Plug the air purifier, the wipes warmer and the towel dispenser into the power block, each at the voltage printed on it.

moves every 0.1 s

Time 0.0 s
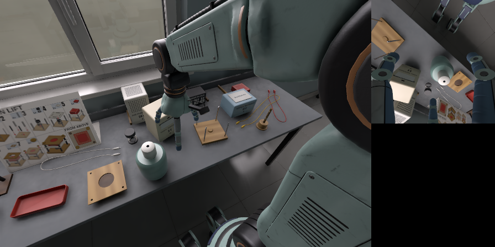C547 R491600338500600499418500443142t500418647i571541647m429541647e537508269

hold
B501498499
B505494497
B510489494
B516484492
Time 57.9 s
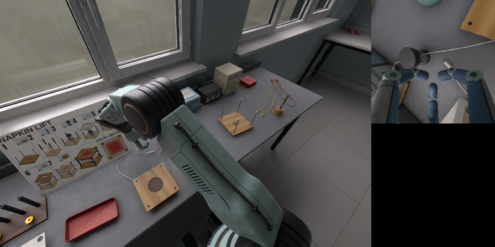C547 R451658365542589519422546458020t500482632i516509632m484509632e483553311

R489523483504515495500
R491525486503512496500
R495525492502507498500
R499522498
R500513500
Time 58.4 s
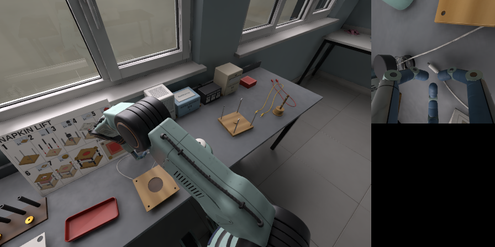C547 R448671359551585515419553476020t500482632i516509632m484509632e475566311

hold
hold
hold
hold
R507505500500502500500
R512511499500503500500
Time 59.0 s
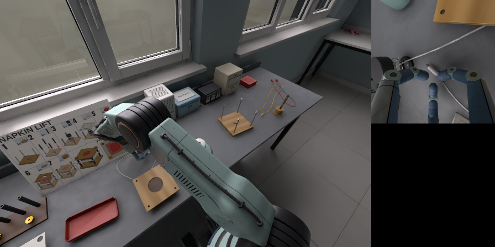C547 R449673359551585515418553477020t500482632i516509632m484509632e475567312

R509512499
R503510499
R500508500
R500505500
hold
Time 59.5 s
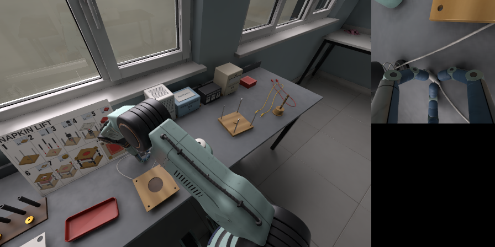C547 R451678359551585514418553477020t500482632i516509632m484509632e475569313

R500501500
Rt500505500i496498500m504498500
hold
Ri496498500m504498500
Rt500504500i496498500m504497500
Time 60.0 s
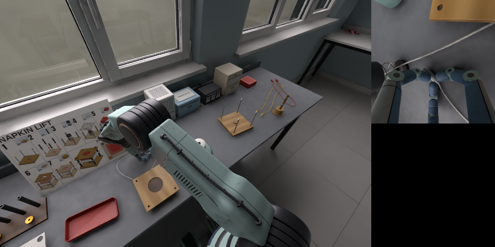C547 R451678359551585514418553477011t500487632i512507632m488507632e475569313

Rt500504500i496498500m504497500
Rt500502500i496497500m504497500
Rt500500499i498499498m502499498
Rt500501498i496498496m504498496
Rm504499496
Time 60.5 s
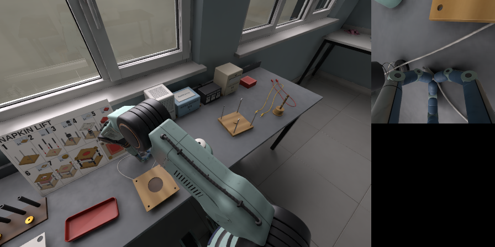C547 R451678359551585514418553477006t500490631i510505632m490505632e475569313

Rt500503499i495498497m505498497
Rt500502500m505499497
hold
Rt500500501m506499497
Rt500501501i494497496m507498496
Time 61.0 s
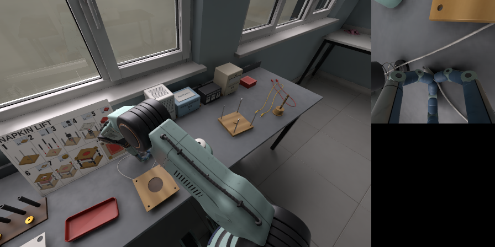C547 R451678359551585514418553477005t500491630i510505632m490505633e475569313

R500498500i492497495m508497495
R500495500m509497494
R500493500t500502500i492497494
R500492500t500504498i492496495m508496495
R500491500
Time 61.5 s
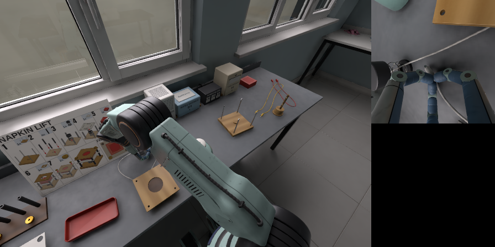C547 R451674359551585514418553478002t500493630i510504632m491503632e476567312

R500489500m508497495
R500488500
R500487500
R500487500
R500488500t500503499
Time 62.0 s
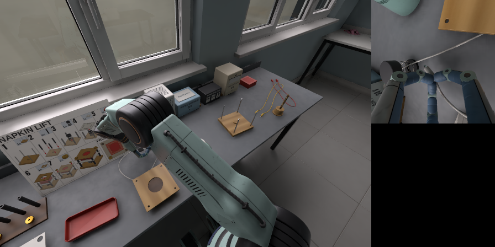C547 R451668359551585514418553477002t500493630i509504632m491503632e477562311

R500492500
hold
hold
hold
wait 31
R500490500
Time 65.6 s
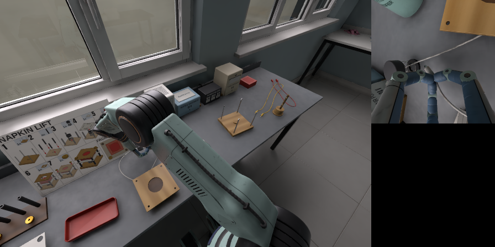C547 R451666359551585514418553477002t500494631i509504633m491503633e478561311

R501480500
R505473499499500500500
R512470498498500500500
R527474496495499501500
R541482494493499503500
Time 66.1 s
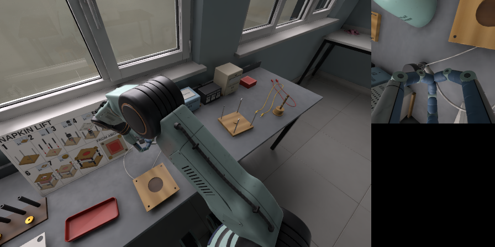C547 R455654358550585513418552476001t500494631i509504633m491503633e485549309

R548487495492498504500i491496494m509497494
R550489498492497506500
R548490506494496509500
R547490514496496512500
R545490522499496515500
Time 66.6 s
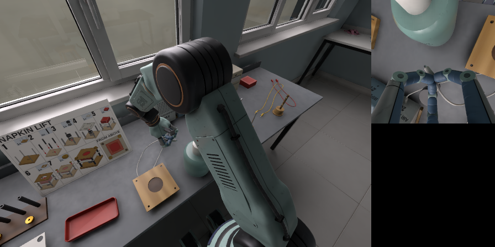C547 R483647360536593504413535464001t500494631i509504633m491503633e504532308

R543492527502496516500
R540495530504496515500
R539498532505497514500
R538504532507495511500
R537509530510493509500
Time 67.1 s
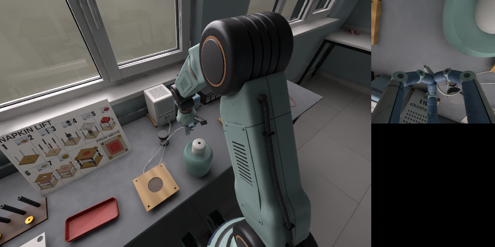C547 R504646377508599512410513459001t500494631i509504633m491503633e521525308

R533513526512490505500
R528515524514488501500
R522514526514487499500
R517511528514488498500
R513508530514488497500
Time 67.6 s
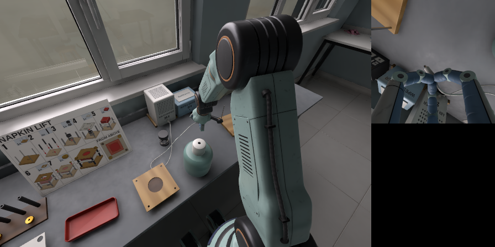C547 R519653393499593536419521445001t500494631i509504633m491503633e527527314

R511506532514487495500
R510505533513487494500
R509504533513487495500
R508502533513486494500
R508501531512486494500
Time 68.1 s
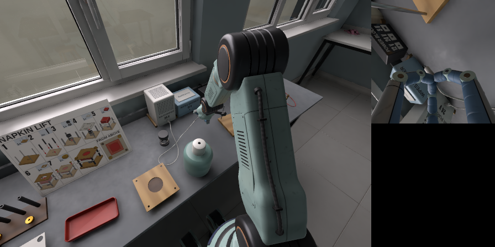C547 R524655409496583556435540435001t500494631i509504633m491503633e530534322

R508500531511486494500
R508500530510486493500
R508499529509486493500
R508498527508485493500
R509497526507485492500
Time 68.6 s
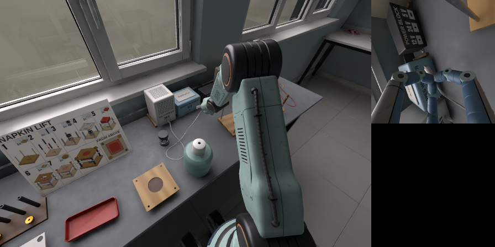C547 R529654428488571569463561430001t500494631i509504633m491503633e534541330

R509496524506485492500
R509495523505485491500
R510494522504485490500
R511494520503486488500
R512493518501488486500
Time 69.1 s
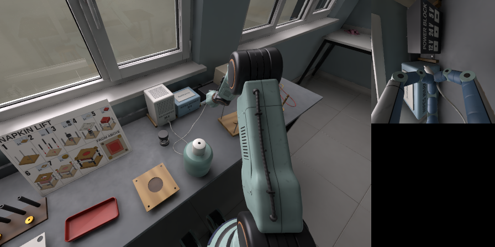C547 R534651441482568571496571430001t500494631i509504633m491503633e539546334

R515494515500490485500
R517494512501491483500
R518494510501493482500
R520496508501494483500
R524499508501492485500
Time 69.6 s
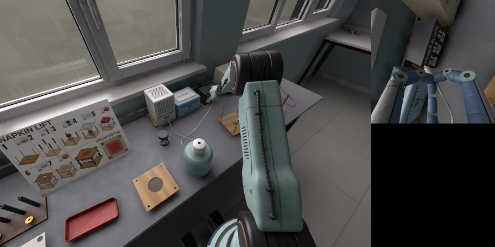C547 R542648447492571569526569432001t500494631i509504633m491503633e541548336

R527502510501489487500
R528507512500486491500
R525512513500483496500
R519522512500482501500
R512530511500483503500
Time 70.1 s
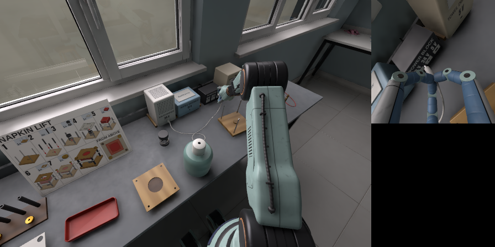C547 R557654453483572567555563445001t500494631i509504633m491503633e552558342

R504535509501487502500
R497536507501492501500
R493529507501497501500
R493521508
R496511505
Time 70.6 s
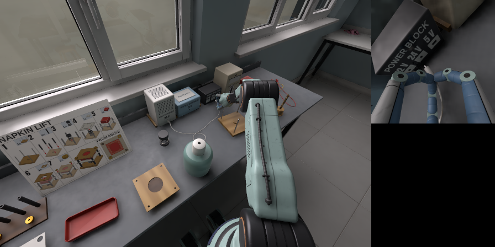C547 R556670457473572564561565454001t500494631i509504633m491503633e556575348

R499504502
hold
hold
hold
R500498504501499500500
R500496508
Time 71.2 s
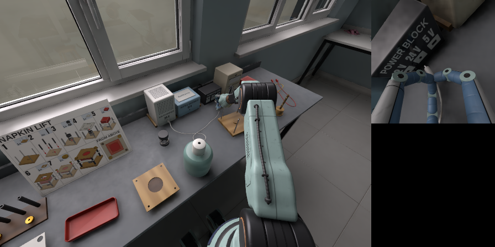C547 R555671459473571565561565454001t500494631i509504633m491503633e556577348

R500495509
R499495508501499500500
R498498507
R498500505
R497502503
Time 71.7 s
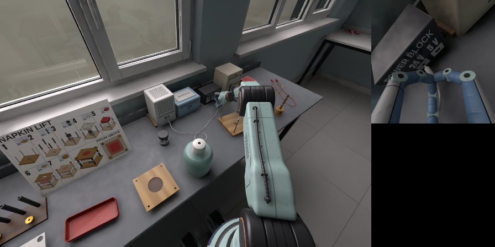C547 R554670463472570565561566456001t500494631i509504633m491503633e556580349

R497503502
R498503501
R499502501
R499501502
R499501502
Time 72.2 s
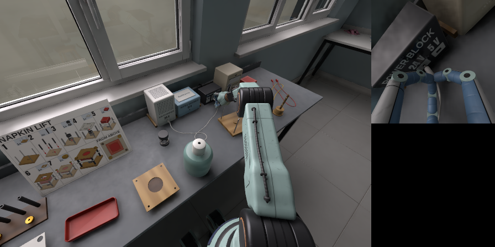C547 R553671464472570565561566456001t500494631i509504633m491503633e556582349

R498500502
R498500502
R498500502
R498500503
hold
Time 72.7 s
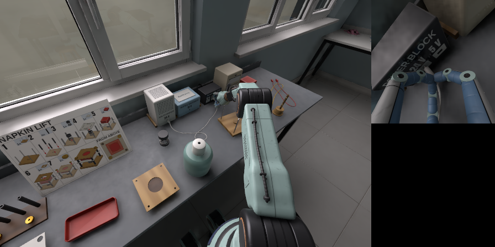C547 R553671465472570565561566456001t500494630i509505633m491504633e556583350

hold
hold
R497500503t500505497i488494491m512494491
R496499504t500506496i487493490m514493490
R495499504m514493489
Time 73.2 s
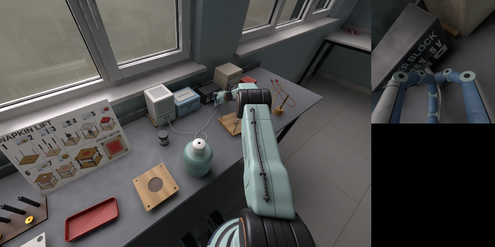C547 R552671465472570565561566456001t500495630i509505633m491505633e555584350

R495499505
R495499506
R495499506
R495499506
R494499507
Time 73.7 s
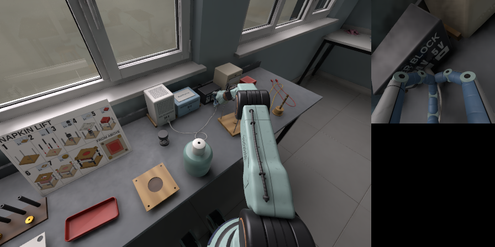C547 R551671467472570565561566456001t500496629i508507632m490506633e555585351

hold
hold
Ri487490490
hold
hold
R496500505
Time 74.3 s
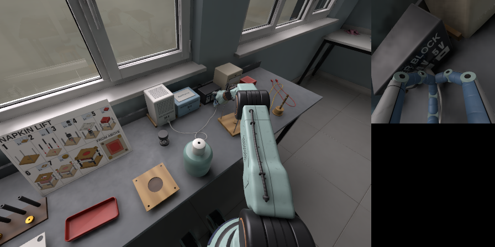C547 R551671467472570565561566456001t500496629i508507632m490506633e555585351

R497500503
R499500501
R499499500
R499499500
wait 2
Rt500504497i489493491m513494490
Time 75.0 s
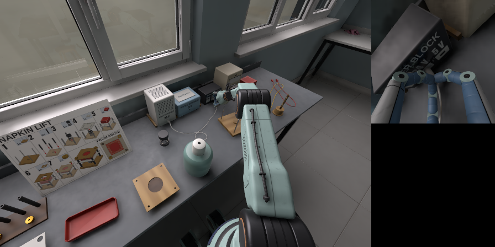C547 R551671466472570565561566456001t500495630i508506633m490504633e555584350

Rt500497500i496497495m506498494
Rt500489502i504501499m497503498
Rt500487503i507503500m494505499
Rt500489503i508504501m494505500
Rm495504501
Ri502501501m498501501
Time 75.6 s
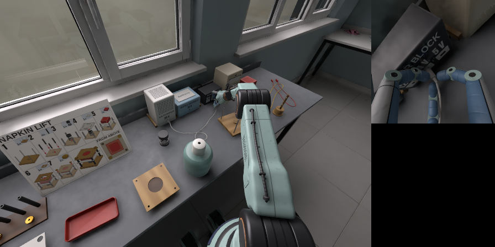C547 R551671466472570565561566456018t500484632i515509633m485509632e555584350

Rt500497501
Rt500496502
R500499500
R500499499
R500498499t500496503
R501498499t500496502
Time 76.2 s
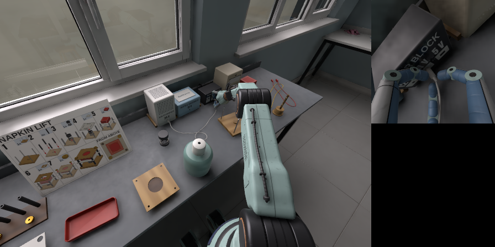C547 R552670465472570566561566456020t500482633i516509633m484509633e555583350

R501499498
hold
R500500499m501500500
Rt500501500
hold
Rt500502499
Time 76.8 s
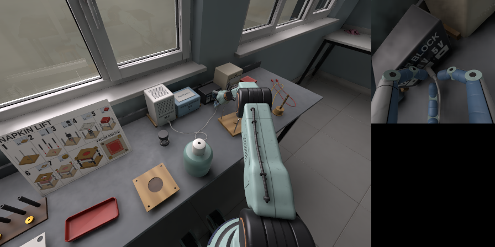C547 R552670465472570565561566456021t500480634i516509633m484509633e555582349

R502496497t500502499
R504490490
R508482487500502500500
R512475488499505501500
R514471492499510501500
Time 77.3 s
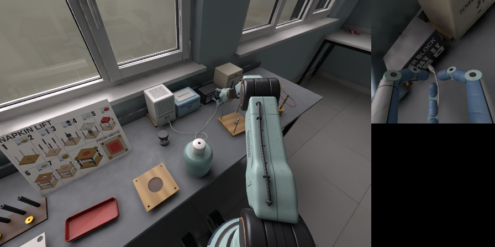C547 R556661460475570567558566452020t500482633i516509633m484509633e556572347

R514473497500515502500
R513476501501518502500
R512480502502518501500
R510481501503518501500
R509483500504518502500
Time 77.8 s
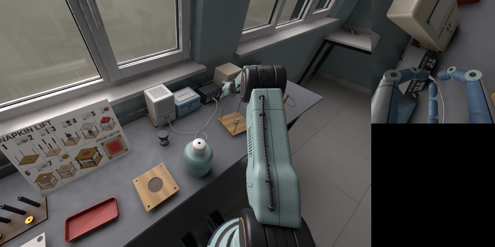C547 R564649460495567574537570439020t500482633i516509633m485509633e552560342

R508484499504518502500
R508484497503519501500
R507486497502517501500
R506489496501513501500
R504493496500510501500
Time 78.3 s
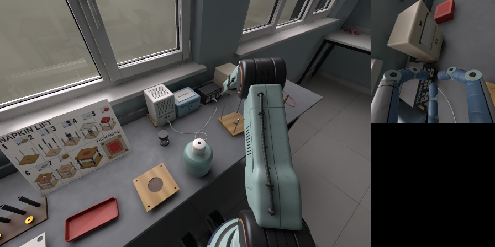C547 R568641459516563576516574435020t500482633i516509633m485509633e547553339

R504493496499509501500
R505492494498511501500
R506490491496515503500
R506490487494517504500
R507491484493516505500
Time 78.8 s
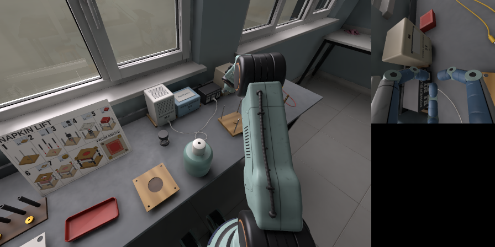C547 R572637453530569565495570428020t500482633i516509633m485509633e544550337

R508491482493516506500
R507492481493516507500
R506493479492516507500
R505493477492516507500
R505493475493517507500
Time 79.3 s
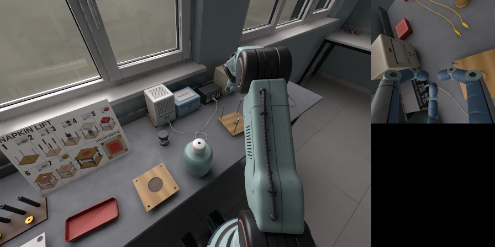C547 R575633442536581547467558425020t500482633i516509633m485509633e544545334

R505494474493517506500
R504494473494517506500
R503495472495518506500
R503496471495517506500
R502496470495517507500
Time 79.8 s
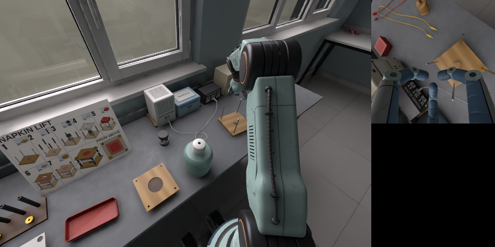C547 R577630424537590524435544437020t500482633i516509633m485509633e544540330

R502496470495517507500
R502497470496517508500
R502498471496516508500
R501497474496514507500
R500498478497512506500
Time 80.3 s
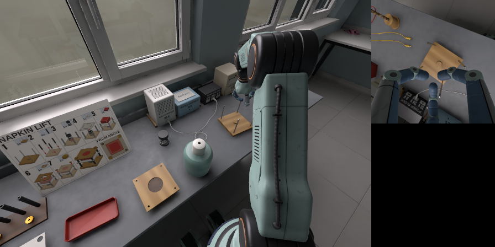C547 R577629410530595509416531455020t500482633i516509633m485509633e545535325

R500498483498509505500
R501499488499506503500
hold
hold
R500501500499500501500
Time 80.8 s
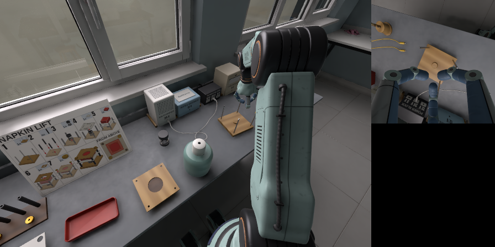C547 R578628404526596505411526463020t500482633i516509633m485509633e546532323

hold
R500500500500500500500
hold
B500498500
B501495500
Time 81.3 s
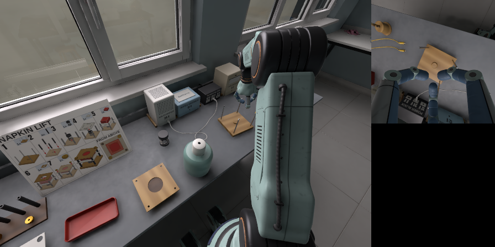C547 R578628404526597504410525463020t500482633i516509633m485509633e546533323

B501492500
B502489500
B502486500
B503484500
B503481500
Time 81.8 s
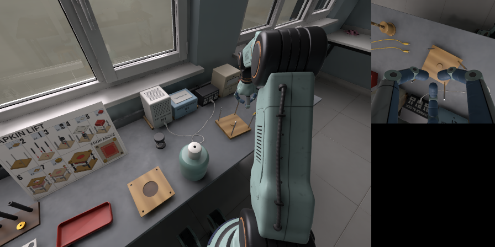C547 R577628404525597504410525463020t500482633i516509633m485509633e545533322

B503478500
B503476500
B504474500
B505472500
B505470500
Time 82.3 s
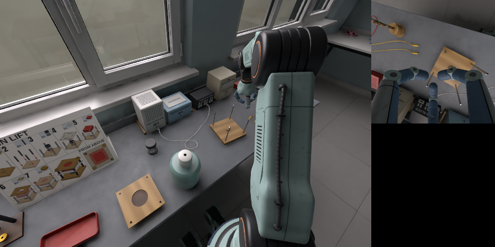C547 R578628404525597504410525463020t500482633i516509633m485509633e545533322

B505469500
B505467500
B505466500
B505464500
B506463500
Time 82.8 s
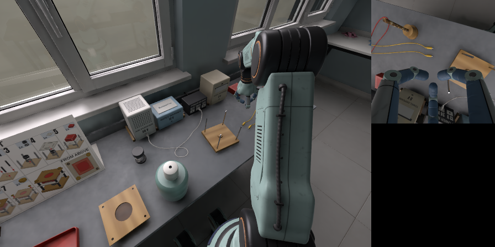C547 R577628404525597504410525463020t500482633i516509633m485509633e545533322

B506462500
B506461500
B506461500
R500500500 B506461500
B506461500
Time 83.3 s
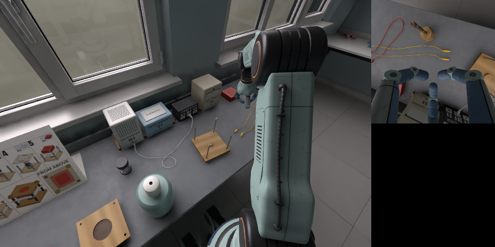C547 R577629404525597504410525463020t500482633i516509633m485509633e544533321

B506461500
B506461500
B506462500
B506463500
B506463500
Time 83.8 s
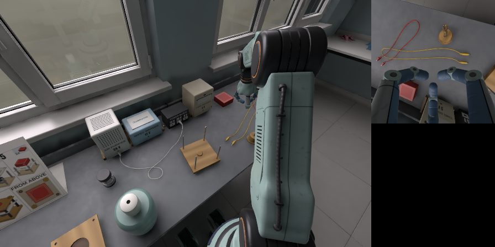C547 R577628404525597504410525463020t500482633i516509633m485509633e546533323

B506465500
B505466500
B505468500
B505470500
B504472500
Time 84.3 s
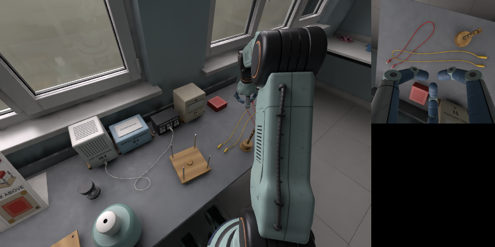C547 R577629404525597504410525463020t500482633i516509633m485509633e546533323

B504473501
B504475501
B503478500
B503481499
B503483500
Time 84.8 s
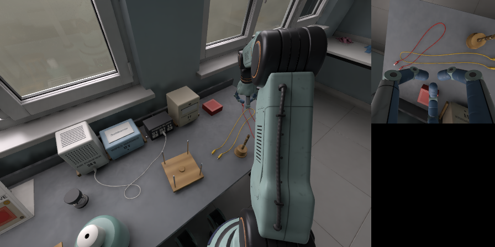C547 R577629404525597504410525463020t500482633i516509633m485509633e545533322

B502485500
B502488500
B501491500
B501494500
hold
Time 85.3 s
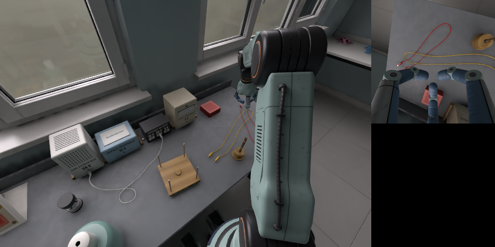C547 R577629404525597504410525463020t500482633i516509633m485509633e546533323

hold
hold
hold
hold
R495504495499502502500
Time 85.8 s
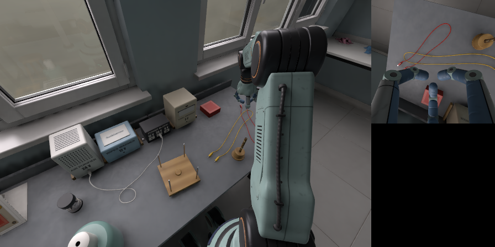C547 R577629404525597504410525464020t500482633i516509633m485509633e546533323

R490509490497504504500
R485513485495506506500
R481516481494508508500
R478518478493510509500
R474521475491511510500
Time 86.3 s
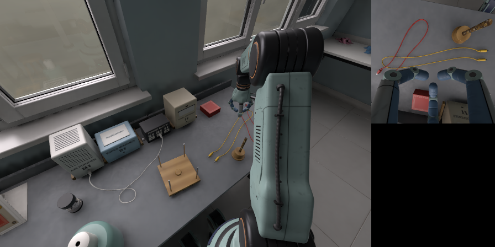C547 R567637394512599491403509476020t500482633i516509633m485509633e545533324

R473523474491512510500
R473524473490512510500
R474523472490512511500
R473523473490512511500
R474522474490512510500
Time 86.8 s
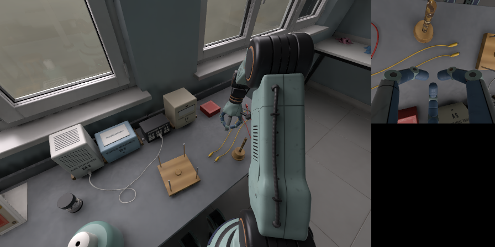C547 R551650378489596473401488498020t500482633i516509633m485509633e545536327

R473523473490512509500
R474524474490512509500
R475526475490511509500
R479527479491510508500
R484527484493508506500
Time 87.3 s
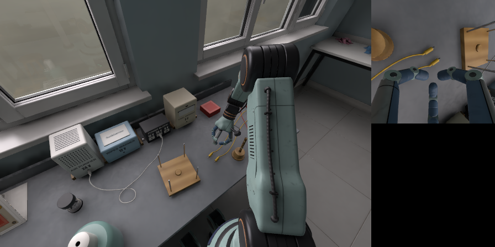C547 R537664365468586461406475522020t500482633i516509633m485509633e545543332

R491525491
R497521497499501501500
R500513499
hold
hold
hold
